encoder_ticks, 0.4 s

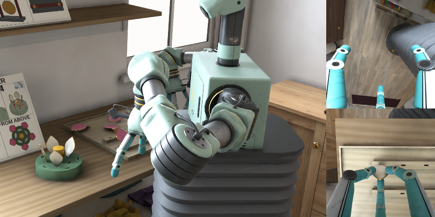R joints 102 124 -109 96 -134 125 100, 52 -623 81, -22 26 -94, 96 21 -17, 26, tips 0 -21 146, 18 10 146, -18 11 147. L joints 102 63 -68 144 -107 131 -52, 270 265 289, 0 0 -100, 0 -100 0, 142, tips 0 82 147, 71 -41 147, -71 -41 147. Torso joints 370. Base. Camera 371 1390 862, -11 -93 -35, -99 10 6
3214,3454,808,3140,529,3470,3184,26,0,-21,146,18,10,146,-18,11,147,3206,2767,1276,3688,829,3537,1459,142,0,82,147,71,-41,147,-71,-41,147,370,0,0,2048

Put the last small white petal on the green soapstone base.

3218,3457,802,3143,529,3465,3188,20,0,-17,146,14,8,146,-13,8,147,3206,2767,1276,3688,828,3537,1459,142,0,82,147,71,-41,147,-71,-41,147,370,0,0,2048
